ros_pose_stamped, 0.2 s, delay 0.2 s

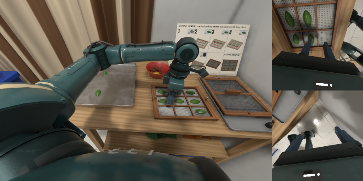R 418 -360 130, 0 0 -100, 0 -100 0, 110. L 436 78 70, 0 0 -100, -97 -24 0, 41. Base. Head 32 44. Camera 99 43 405, 61 38 -70, 53 -85 0
right_pose: {position: {x: 0.4184, y: -0.3596, z: 0.1300}, orientation: {x: -1.000, y: 0.001, z: 0.000, w: 0.000}}
right_gripper: {position: 0.1100}
left_pose: {position: {x: 0.4359, y: 0.0783, z: 0.0701}, orientation: {x: 0.787, y: -0.617, z: -0.002, w: 0.001}}
left_gripper: {position: 0.0406}
base: {forward: 0.0000, left: 0.0000, turn_left: 0.000}
head: {pan: 0.558, tilt: 0.769}

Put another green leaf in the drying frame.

right_pose: {position: {x: 0.4183, y: -0.3596, z: 0.1297}, orientation: {x: -1.000, y: 0.001, z: 0.000, w: 0.000}}
left_pose: {position: {x: 0.4055, y: 0.1728, z: 0.0699}, orientation: {x: 0.707, y: -0.707, z: -0.005, w: 0.003}}
base: {forward: 0.0000, left: -0.0001, turn_left: 0.000}
head: {pan: 0.555, tilt: 0.769}
